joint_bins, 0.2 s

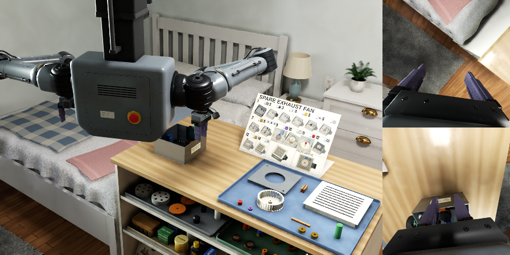R joints 103 42 -119 122 -67 -3 100, 388 -200 142, 1 0 -100, -92 38 0, 37. L joints 100 83 -106 128 -84 -3 -46, 331 401 181, 1 0 -100, 0 -100 0, 94. Torso joints 490. Base. Camera -1273 -488 1004, 88 18 -44, 20 -98 2

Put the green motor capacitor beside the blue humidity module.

131 161 121 147 125 117 114 100 128 128 128 128 128 128 128 255 128 128 128 128
